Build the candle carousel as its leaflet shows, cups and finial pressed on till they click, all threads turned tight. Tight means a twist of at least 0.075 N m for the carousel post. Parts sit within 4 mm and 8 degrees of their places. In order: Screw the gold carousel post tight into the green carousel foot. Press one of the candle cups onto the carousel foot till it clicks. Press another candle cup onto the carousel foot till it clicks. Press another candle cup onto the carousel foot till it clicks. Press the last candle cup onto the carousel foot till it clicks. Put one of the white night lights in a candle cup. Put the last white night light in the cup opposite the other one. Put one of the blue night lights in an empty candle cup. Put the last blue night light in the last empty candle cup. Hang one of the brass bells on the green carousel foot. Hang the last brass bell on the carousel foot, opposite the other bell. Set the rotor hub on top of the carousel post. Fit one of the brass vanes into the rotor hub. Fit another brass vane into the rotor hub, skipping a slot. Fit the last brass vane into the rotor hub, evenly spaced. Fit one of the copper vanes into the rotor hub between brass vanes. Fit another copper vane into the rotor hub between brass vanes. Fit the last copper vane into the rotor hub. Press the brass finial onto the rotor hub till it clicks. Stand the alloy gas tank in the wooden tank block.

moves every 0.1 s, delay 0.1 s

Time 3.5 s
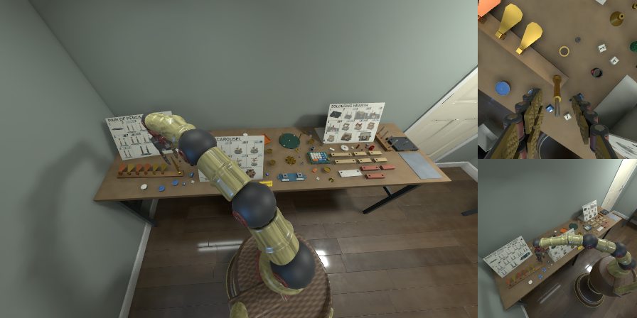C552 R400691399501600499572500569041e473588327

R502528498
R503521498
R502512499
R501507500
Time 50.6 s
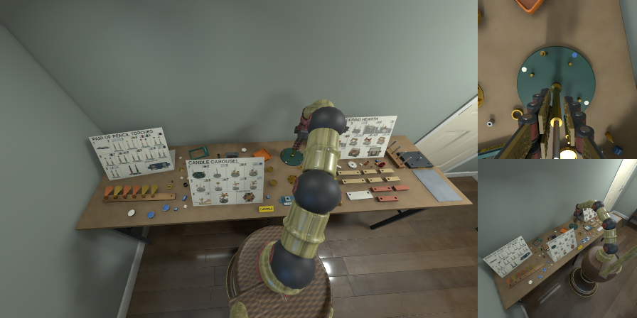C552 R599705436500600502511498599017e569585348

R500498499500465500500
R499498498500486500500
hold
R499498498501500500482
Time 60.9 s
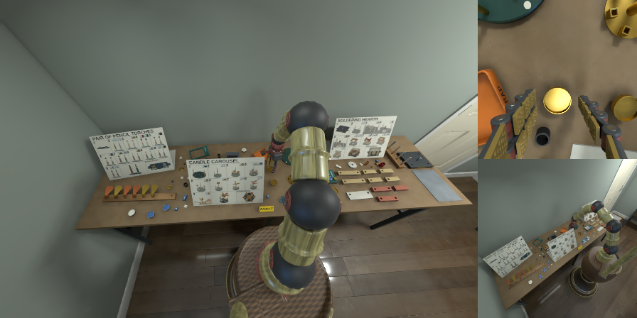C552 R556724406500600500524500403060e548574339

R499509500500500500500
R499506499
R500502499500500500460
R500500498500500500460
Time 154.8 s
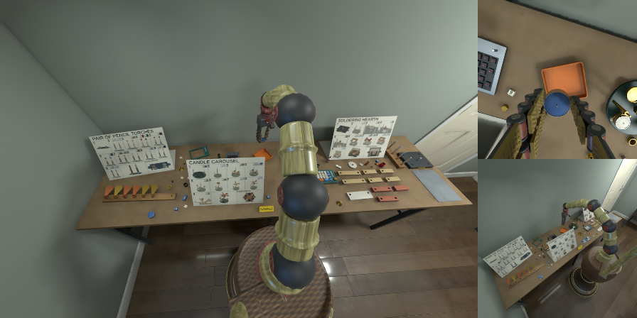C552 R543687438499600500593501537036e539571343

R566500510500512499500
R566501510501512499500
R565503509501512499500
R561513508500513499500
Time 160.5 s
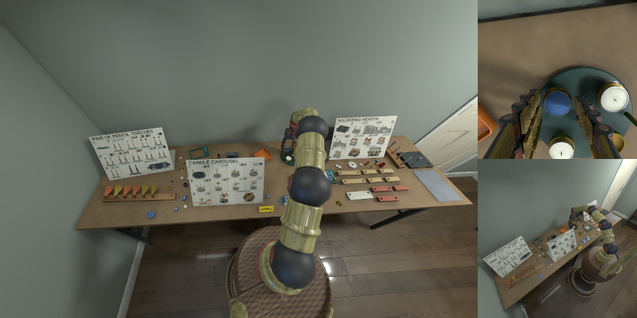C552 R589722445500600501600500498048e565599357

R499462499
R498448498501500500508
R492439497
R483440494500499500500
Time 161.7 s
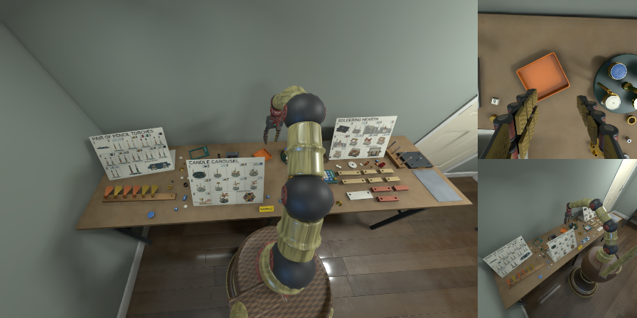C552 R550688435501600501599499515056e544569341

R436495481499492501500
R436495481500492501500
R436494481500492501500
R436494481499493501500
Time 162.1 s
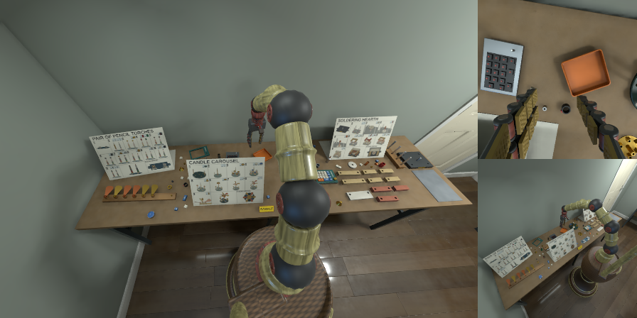C552 R524686427500600501596499526056e532564336

R437494481499493500500
R437495481500492500500
R437495481500492501500
R437495481500492501500
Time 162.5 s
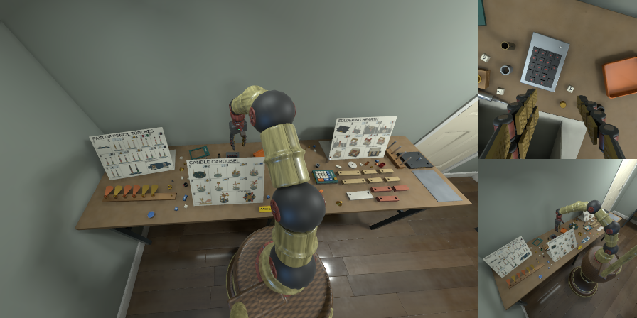C552 R497685420501600501593499537056e520562331

R437494482500492501500
R438495482499493501500
R438495482499493501500
R438495483500492501500
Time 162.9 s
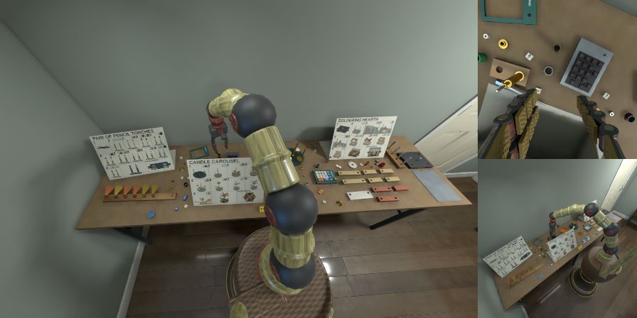C552 R470683413501600501588499547056e509563328

R438495482500492501500
R439494482500492501500
R439494482500492501500
R438494482500492501500
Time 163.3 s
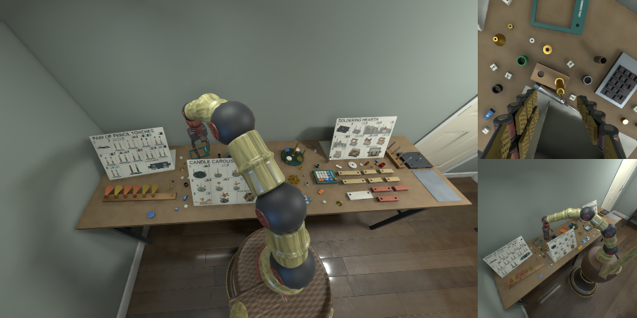C552 R444682406501600501583499556056e496566326

R438495481500493501500
R439495479500493501500
R443495473500492501500
R448494465500491501500
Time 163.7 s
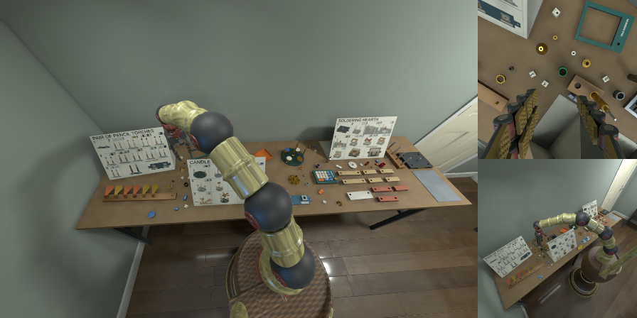C552 R418680398501600501576499565056e483572324

R455494456500492501500
R462494449500492501500
R467495444499492501500
R468495443499492501500
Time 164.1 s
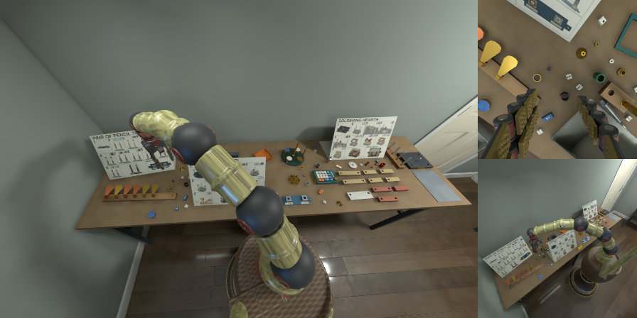C552 R398678381501600501567498574056e474574316

R468494443500493501500
R469495443500493501500
R469495443499492500500
R469497444499492500500
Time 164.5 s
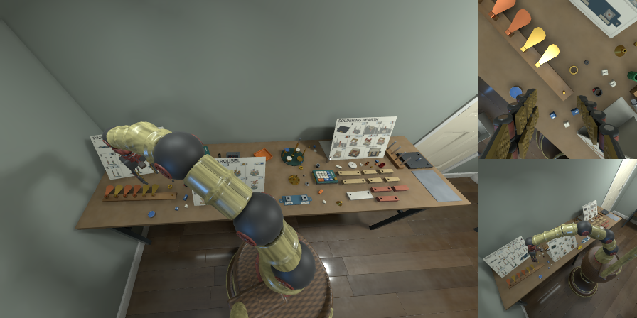C552 R384677357500600501559499581056e469571305

R470507446499492500500
R475521451499492501500
R484541467499492501500
R493554484499494501500
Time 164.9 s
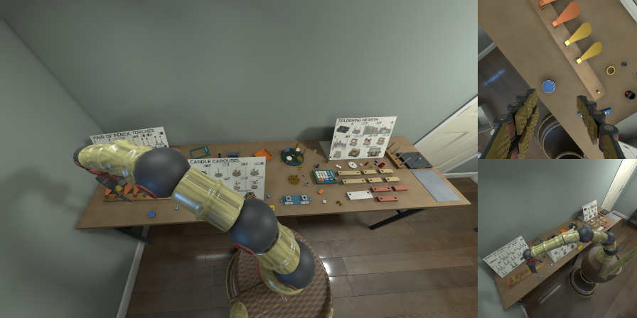C552 R371681336501600501549499587056e461574296

R500557496499496500500
R501549500500497501500
R502537500500497501500
R503527499500497501500
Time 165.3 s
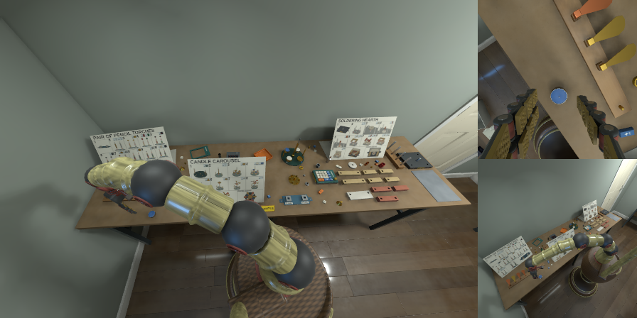C552 R369703332501600500543499590056e455585296

R503517500
R503511500
R502506500
R501503500
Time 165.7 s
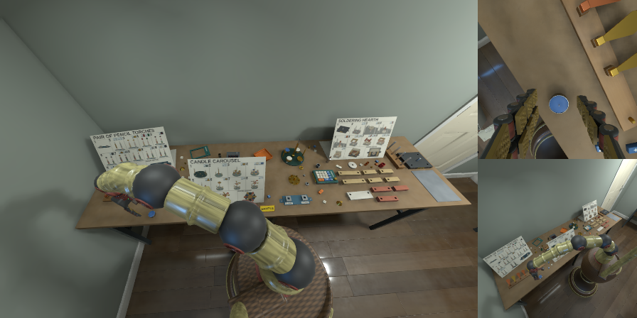C552 R369712332501600500540500592056e453589297

R501501499
hold
hold
hold
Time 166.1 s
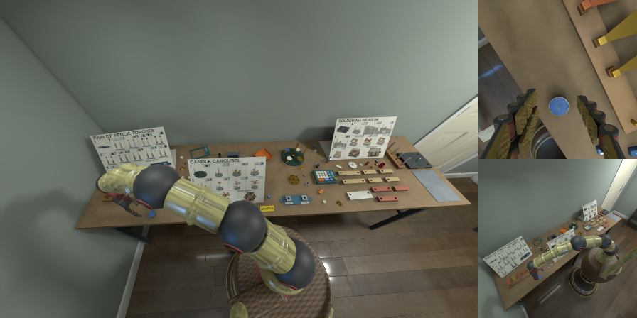C552 R369714331500600500540500591056e453590297

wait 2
R502498500
R503498501
hold
R503498500
R502498499
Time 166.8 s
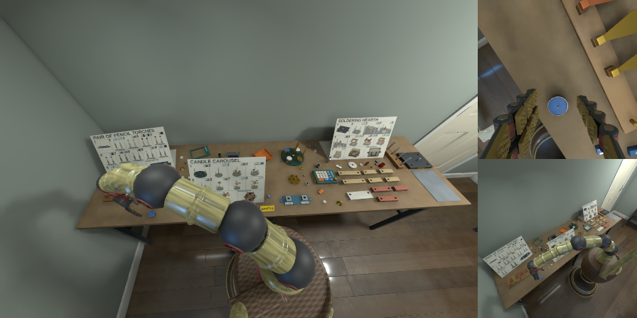C552 R369714332500600500540500591056e453590297

hold
R503499498
R508502496
R513506494500499500500
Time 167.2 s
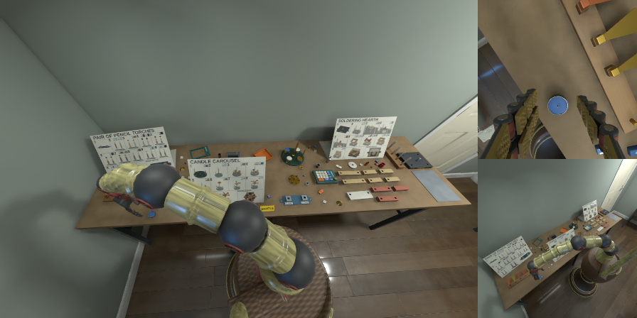C552 R370714332500600500540500591056e453590297

R516511493
R515514494
R510513496
R504509498
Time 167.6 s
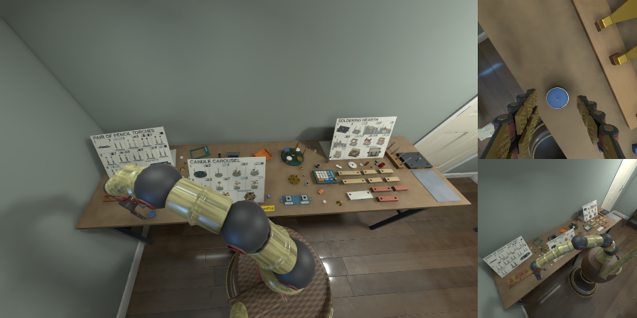C552 R375719329500600500540500592056e454589297

R501506499
R501503499
hold
hold
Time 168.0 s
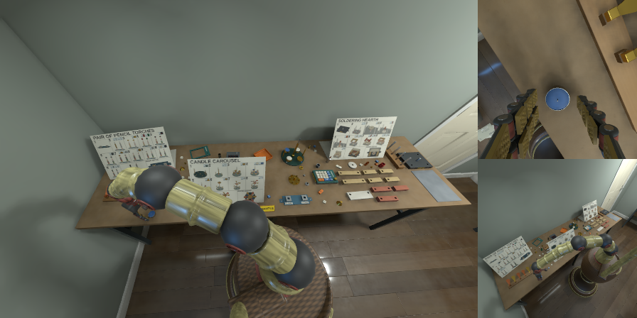C552 R375723329501600500540500592056e454590297

hold
R501505500500500501500
R501511501500501501500
R502512500
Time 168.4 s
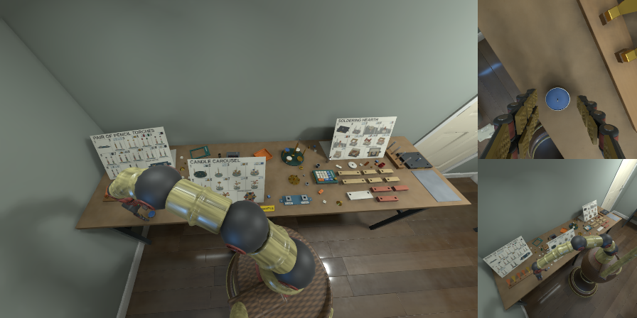C552 R375724329500600500540500592056e453591297

R501507499500500500475
hold
hold
R502497500
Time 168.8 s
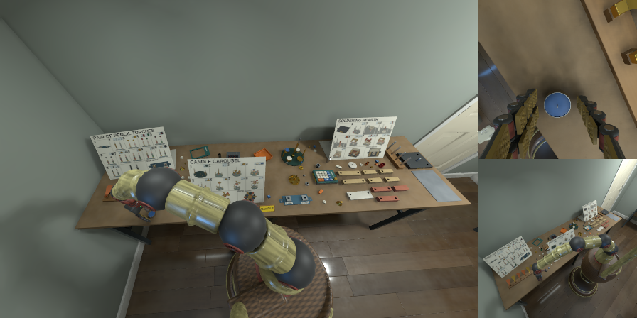C552 R375728329500600500540500592056e453593297

R502498500
hold
hold
hold
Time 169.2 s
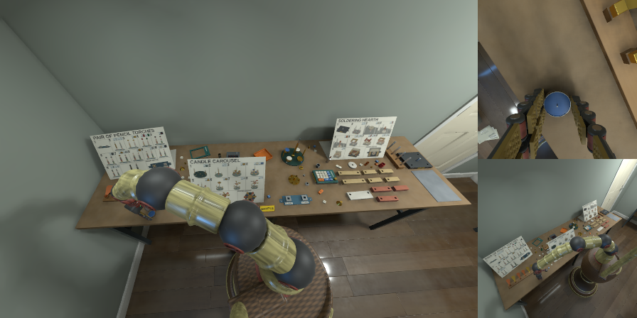C552 R375728329500600500540500592037e452593297

R501497499
R501489499
R501477499
R501460500
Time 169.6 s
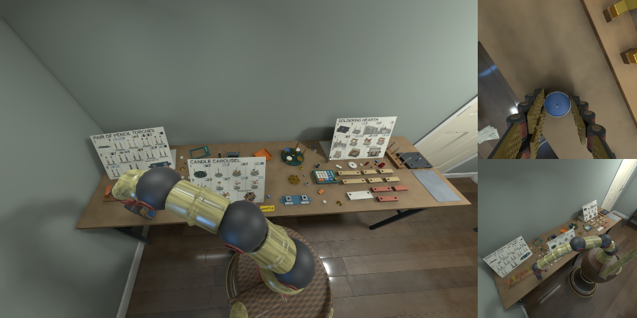C552 R376727329500600500540500592036e453593297

R503447500
R508437501500501500500
R518438502500503500500
R537452507500510500500
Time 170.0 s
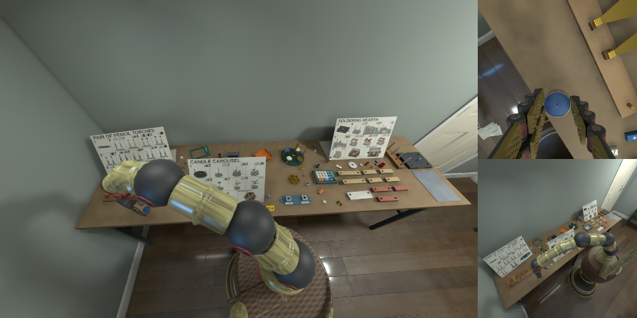C552 R377707329499600500540500591036e459580295

R555471510499516499500
R565485513499519499500
R567490513499519499500
R568492512500519498500
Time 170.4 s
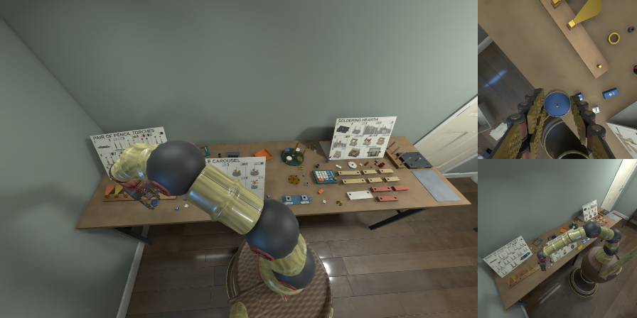C552 R396694333498600500557501582036e474564295

R568492512500519498500
R568492512500519499500
R568493513500519499500
R568493513500519499500
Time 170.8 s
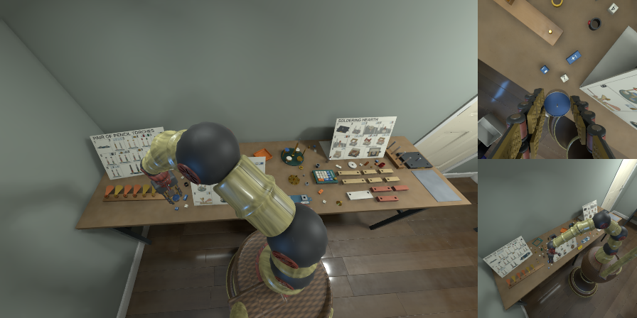C552 R423691338498600500577501563036e491554294

R568493513500519499500
R568492512500519498500
R568492512500519498500
R568493512500519498500
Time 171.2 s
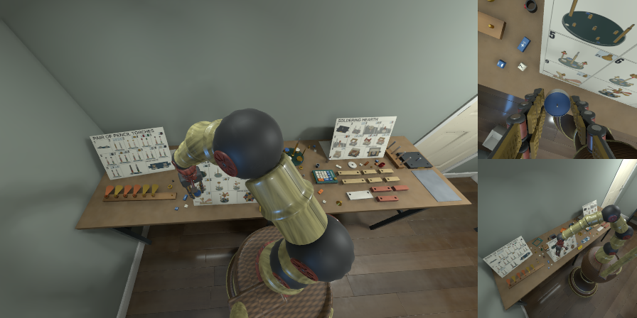C552 R450689344498600500592502540036e507547292

R569493513500519499500
R568493513500519499500
R568492513500519499500
R568493513500519498500
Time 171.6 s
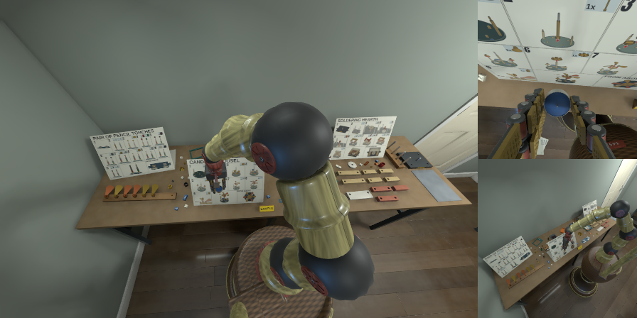C552 R478686349498600500599502514036e521542289

R568493513500518498500
R568493513500518498500
R568492513500519498500
R568493513500519498500
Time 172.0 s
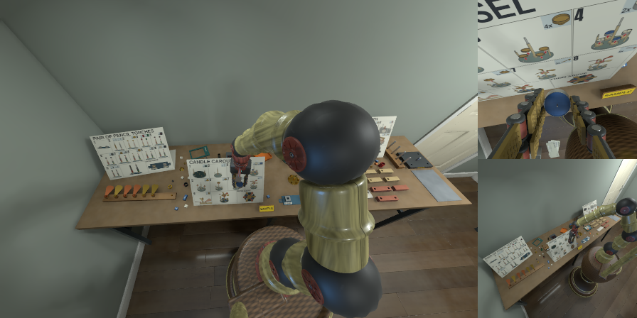C552 R505684354498600500599502487036e531540286

R568493513500519498500
R568493513500519498500
R568492513500519498500
R568493514500519498500
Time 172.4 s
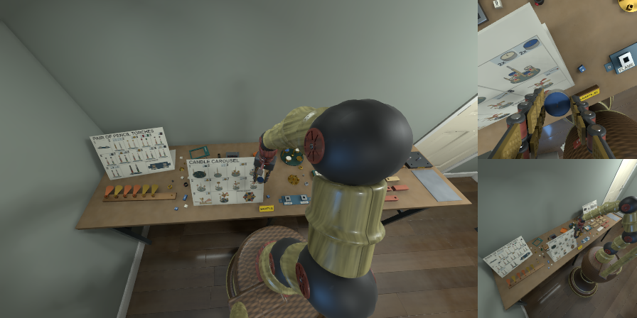C552 R533681359498600500592502461036e538539285

R568493515500519498500
R565493522500519498500
R561493530500520498500
R554494541500520498500
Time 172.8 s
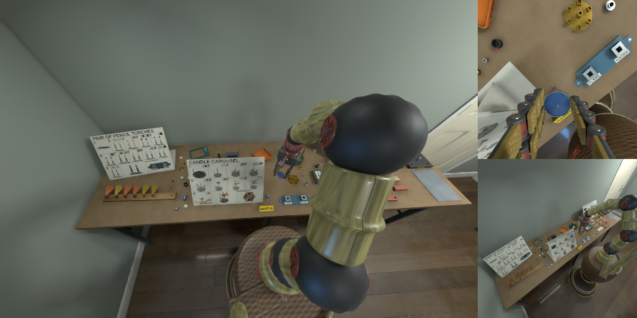C552 R560679366498600500578502437036e545540291

R547494549500519498500
R543493553500519498500
R541494554500519498500
R540494555501519499500
